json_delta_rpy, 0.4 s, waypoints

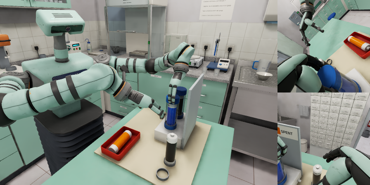R 607 25 238, -4 60 -80, 100 6 0, 79, tips 12 -7 104, 17 85 105, 3 85 105. L 594 202 214, 0 0 -100, -31 95 0, 51, tips 14 -8 105, 18 -72 105, 3 -71 105. Base. Camera 903 -377 536, -60 68 -42, 75 66 0

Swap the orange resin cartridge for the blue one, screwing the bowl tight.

{"right": {"position": {"x": 0.5, "y": -0.4, "z": -0.4}, "thumb": {"thumb_x": 0.1, "thumb_y": 0.0, "thumb_z": 0.2}, "index": {"index_x": -0.1, "index_y": -0.1, "index_z": 0.0}, "middle": {"middle_x": 0.1, "middle_y": 0.2, "middle_z": 0.0}}, "left": {"position": {"x": 0.7, "y": -1.3, "z": 0.2}, "rotation": {"roll": -0.3, "pitch": -0.1, "yaw": -26.8}, "grip": 0.65, "thumb": {"thumb_x": 0.0, "thumb_y": 1.0, "thumb_z": 0.0}, "index": {"index_x": 0.5, "index_y": -1.2, "index_z": 0.0}, "middle": {"middle_x": 0.0, "middle_y": -1.2, "middle_z": 0.1}}, "base": {"forward": 0.0, "left": 0.2, "turn_left": 0.0}}
